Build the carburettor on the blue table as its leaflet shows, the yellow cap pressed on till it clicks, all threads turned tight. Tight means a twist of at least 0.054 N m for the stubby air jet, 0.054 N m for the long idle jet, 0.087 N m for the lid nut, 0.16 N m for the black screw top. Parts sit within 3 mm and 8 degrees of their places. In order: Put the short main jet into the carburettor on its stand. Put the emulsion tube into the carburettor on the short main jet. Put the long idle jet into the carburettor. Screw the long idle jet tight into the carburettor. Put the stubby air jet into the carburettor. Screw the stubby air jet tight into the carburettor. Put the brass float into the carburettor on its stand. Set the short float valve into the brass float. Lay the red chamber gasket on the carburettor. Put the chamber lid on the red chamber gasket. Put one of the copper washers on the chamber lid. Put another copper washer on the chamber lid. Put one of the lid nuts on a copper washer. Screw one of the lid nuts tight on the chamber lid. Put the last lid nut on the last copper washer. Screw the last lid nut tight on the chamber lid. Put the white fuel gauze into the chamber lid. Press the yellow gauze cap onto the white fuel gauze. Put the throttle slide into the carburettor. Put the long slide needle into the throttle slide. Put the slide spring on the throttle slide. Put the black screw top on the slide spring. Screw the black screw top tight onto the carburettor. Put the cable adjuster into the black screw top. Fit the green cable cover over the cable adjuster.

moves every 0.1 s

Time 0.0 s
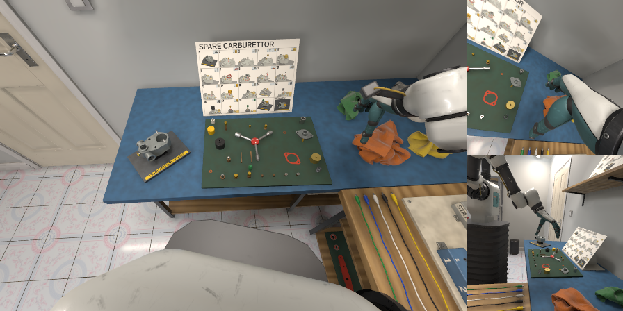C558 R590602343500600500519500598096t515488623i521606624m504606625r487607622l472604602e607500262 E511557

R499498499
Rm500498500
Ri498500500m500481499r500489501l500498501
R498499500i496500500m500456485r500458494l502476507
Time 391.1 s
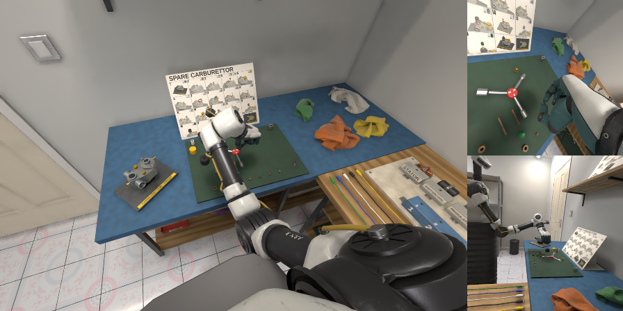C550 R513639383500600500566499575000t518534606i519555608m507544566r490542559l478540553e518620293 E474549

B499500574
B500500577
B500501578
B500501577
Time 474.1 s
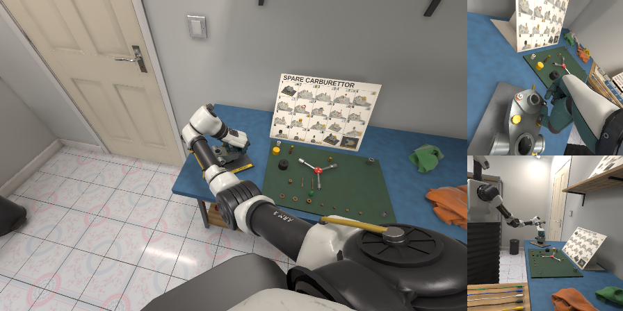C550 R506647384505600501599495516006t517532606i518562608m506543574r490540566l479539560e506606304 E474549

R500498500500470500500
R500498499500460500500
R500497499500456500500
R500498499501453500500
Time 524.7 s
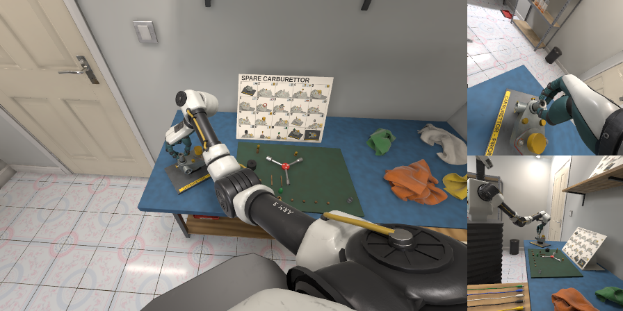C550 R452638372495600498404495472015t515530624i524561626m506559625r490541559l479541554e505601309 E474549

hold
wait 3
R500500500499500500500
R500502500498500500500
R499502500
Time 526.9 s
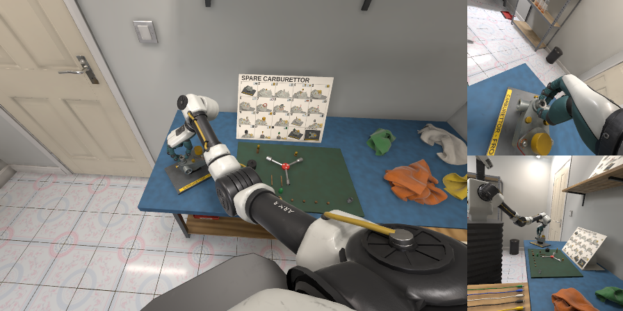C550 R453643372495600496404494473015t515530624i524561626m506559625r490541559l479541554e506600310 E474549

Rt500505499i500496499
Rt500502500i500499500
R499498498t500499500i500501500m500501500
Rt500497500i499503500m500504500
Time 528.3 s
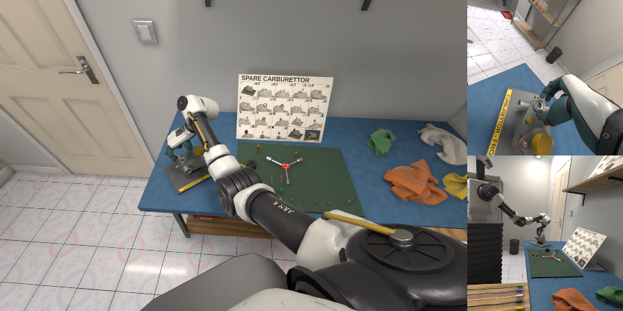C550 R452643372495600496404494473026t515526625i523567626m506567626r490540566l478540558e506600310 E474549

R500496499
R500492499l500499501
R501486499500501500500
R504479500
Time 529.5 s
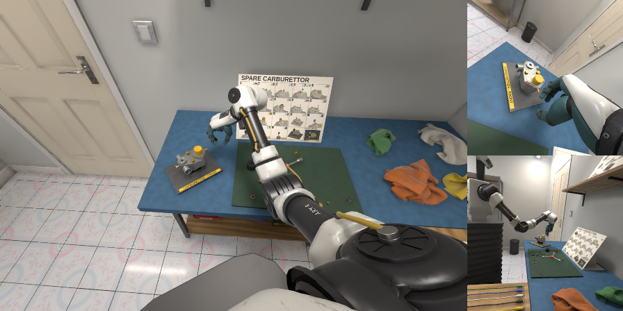C550 R492634387495600500402495517023t515527625i523566626m506565626r490540566l479539559e534609312 E474549

R559498520500519500500
R559499521501519500500
R560500521501519499500
R559503521500519499500
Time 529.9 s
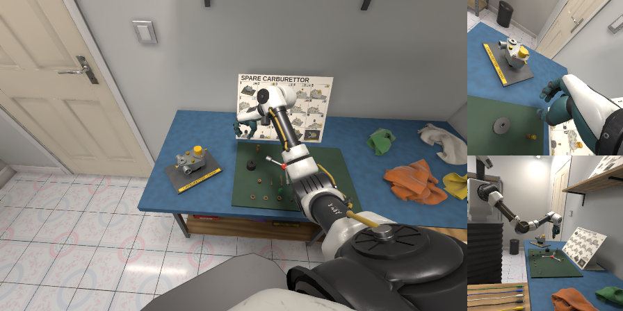C550 R516634396495600501410495543023t515527625i523566626m506565626r490540566l479539559e553608312 E474549

R551513518500517500500
R537527512501512500500
R521532506501507499500
R508524502
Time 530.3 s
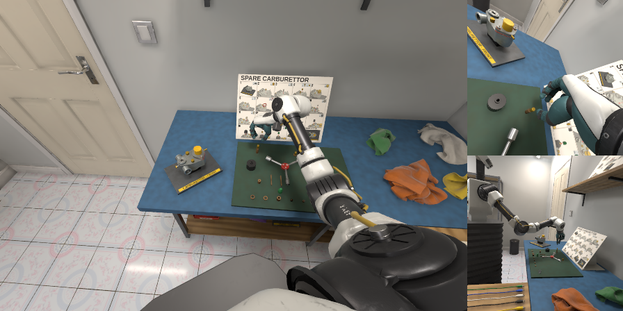C550 R530645401496600502417495556023t515527625i523566626m506565626r490540566l479539559e562607310 E474549

R501515500
R500512498
R500509498
R500504498
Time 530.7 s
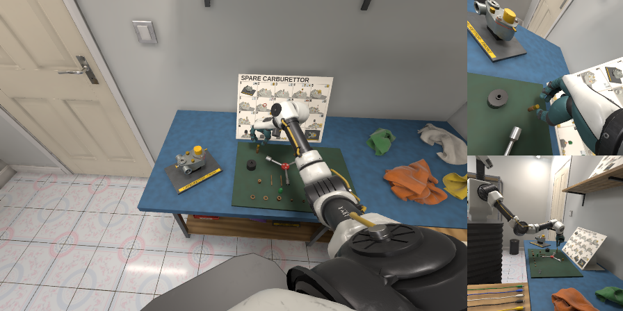C550 R530650401496600502417495556023t515527625i523566626m506565626r490540566l479539559e561608310 E474549

hold
hold
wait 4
R499505499
R499512499
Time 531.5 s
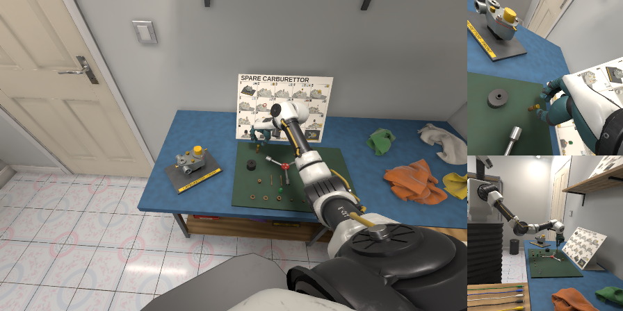C550 R530651401496600503417495556023t515527625i523566626m506565626r490540566l479539559e561608310 E474549

R499515499
R499512499
R499506499
hold
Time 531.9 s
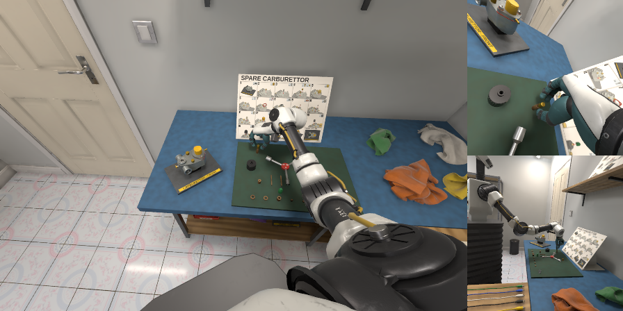C550 R530657401496600502417495556023t515527625i523566626m506565626r490540566l479539559e559609309 E474549

hold
R500498498t500505500i500493500m500495500
hold
Rt500505500i500493500m500494500
Rt500505500i500493500m500494500
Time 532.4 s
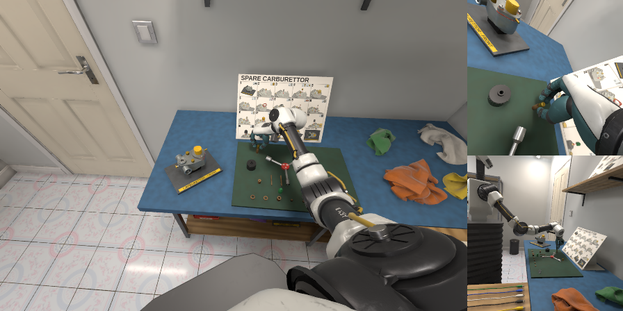C550 R530657401496600503417495556013t516532625i523559626m506561626r490540566l479539559e559609309 E474549

Rt499505500i500493500m500494500
Rt499505500i500492499m500494500
Rt500505500m500494500
Rt501504499m500499499
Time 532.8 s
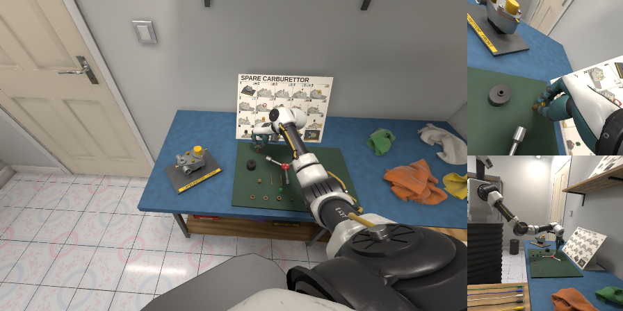C550 R530656401496600503417495556003t515535625i524553626m506554626r490540566l479539559e559609309 E474549

Rt501506498m500499498r500500498l500500498
Rr500500497
Rt501505498l500500497
Rr500500497
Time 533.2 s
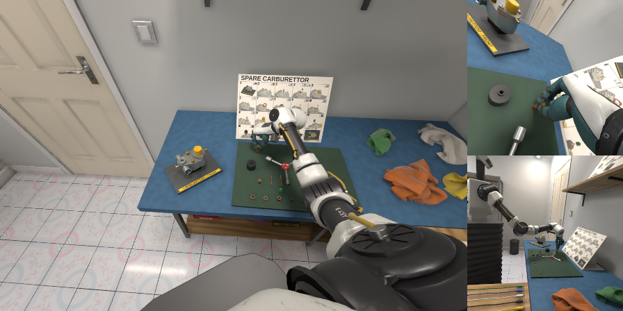C550 R530657401496600503417495556002t515537625i524553626m506555625r490540564l479539557e559609309 E474549

hold
hold
R499488499r499501499l500501499
R499479499
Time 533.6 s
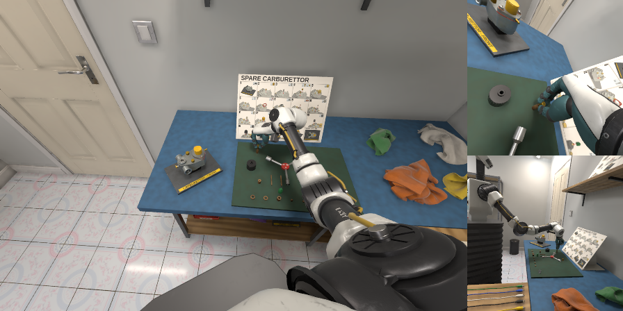C550 R530656401496600502417496556002t515537624i524553626m506555625r490540562l479539556e560609309 E474549

R500476499
R500480498
R499477498
R496471498
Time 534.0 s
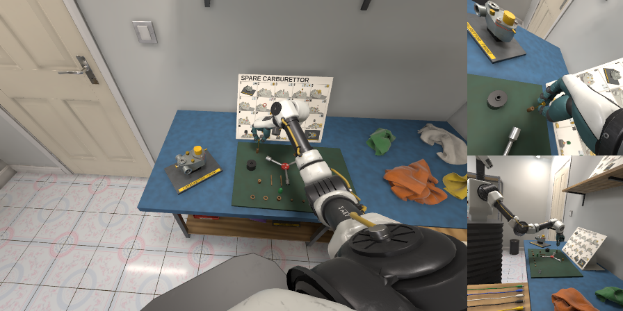C550 R530647401496600503417495556002t515537624i524553626m506555625r490541561l478540555e562608310 E474549

R489459495500497500500
R479450491500493500500
R464453486500489500500
R451465481500485500500
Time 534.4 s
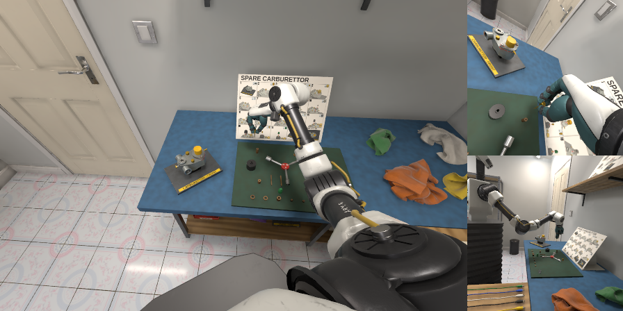C550 R522630398496600503413495549002t515537624i524553626m506555625r490541561l478540555e559606313 E474549

R443480477499482500500
R439490476500480500500
R437496475500480500500
R437498475500480500500
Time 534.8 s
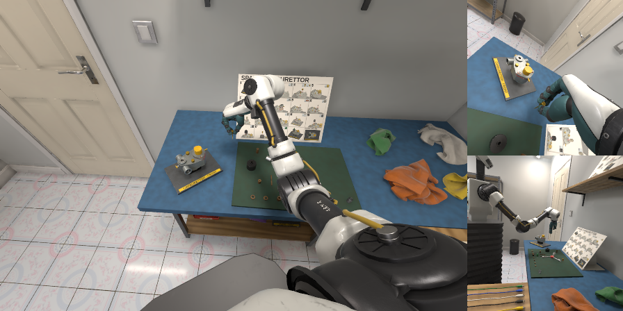C550 R498625389496600502403495524002t515537624i524553626m506555625r490541561l478540555e541607314 E474549

R438498475500480500500
R438498476500480501500
R437498475500480501500
R438498476500480500500
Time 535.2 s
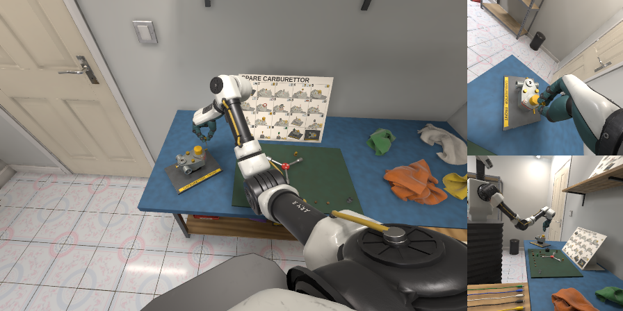C550 R473625380495600500400495496002t515537624i524553626m506555625r490541561l478540555e520605313 E474549

R442502477500481500500
R450506480500484500500
R468512486500490500500
R485514493
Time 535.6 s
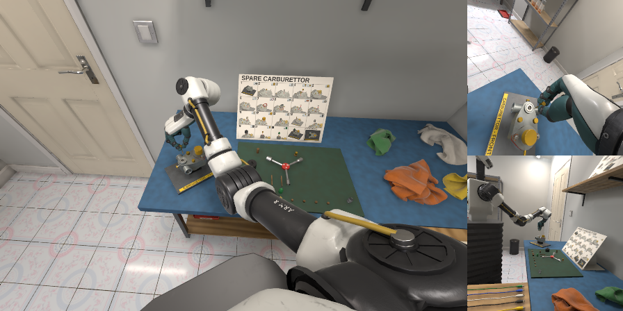C550 R454628372495600498404495474002t515537624i524553626m506555625r490541561l478540555e505599311 E474549

R497514498500499500500
R499511498
R500506499
hold
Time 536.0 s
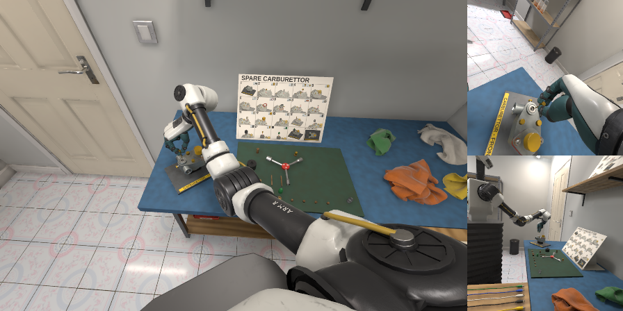C550 R452633372495600498404495473002t515537624i524553626m506555625r490541561l478540555e505600310 E474549

hold
hold
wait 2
Rt502504499i499497499
hold
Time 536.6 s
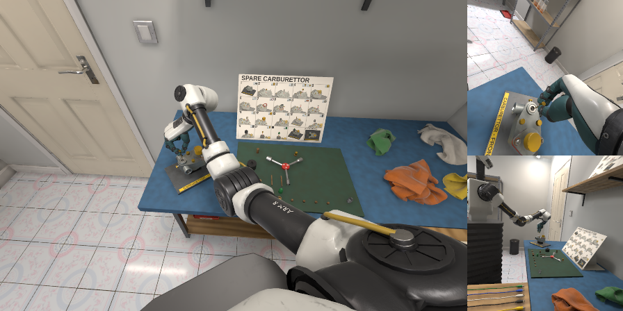C550 R453633372495600498404495473002t516537624i524553626m506555625r490541561l478540555e505600310 E474549

hold
R500501498500500502500
R501503498500500505500
R501505498
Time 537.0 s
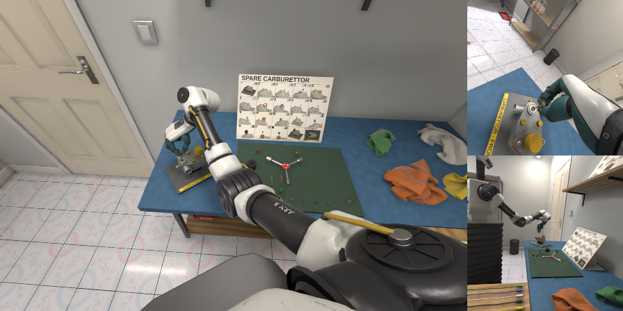C550 R453634372491600498404491473002t516536624i524553626m506555625r490541561l478540555e506601310 E474549

R500504498500500502500
R499503498
hold
hold
hold
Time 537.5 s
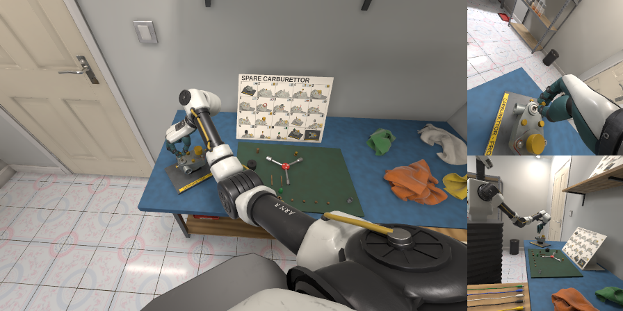C550 R453636371491600498404490473002t516536624i524553626m506555625r490541561l478540555e507602309 E474549

hold
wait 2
R500498499t500504499i499496498m500499500
R501498499
hold
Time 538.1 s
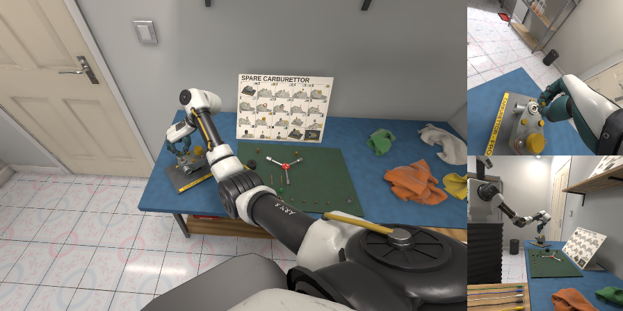C550 R453636372491600498404490473002t515536624i524552625m506555625r490541561l478540555e507602310 E474549

hold
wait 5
R499498499
R499498500
hold
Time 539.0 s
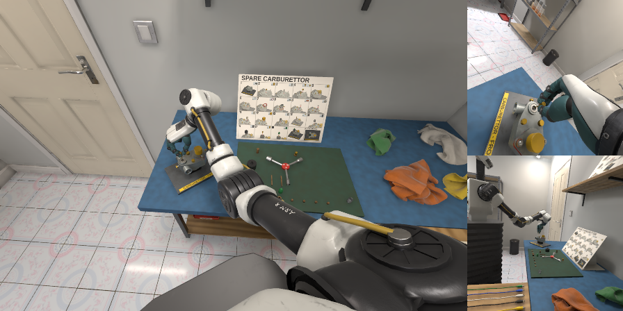C550 R453636372491600498404490473002t515536624i524552625m506555625r490541561l478540555e507602310 E474549

Ri499498499m500498499
hold
hold
hold
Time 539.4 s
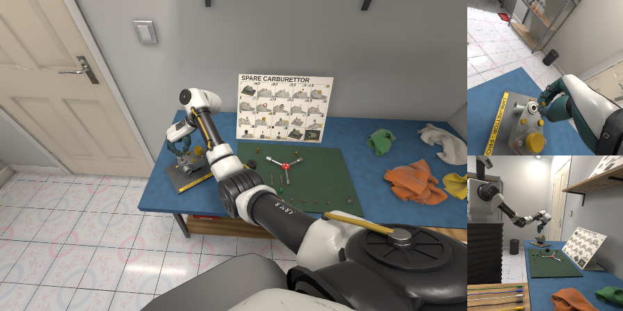C550 R453636372491600498404490473002t515536624i524552625m506555625r490541561l478540555e507602310 E474549

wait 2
R499500499
R499503499
R500505498
R500507498
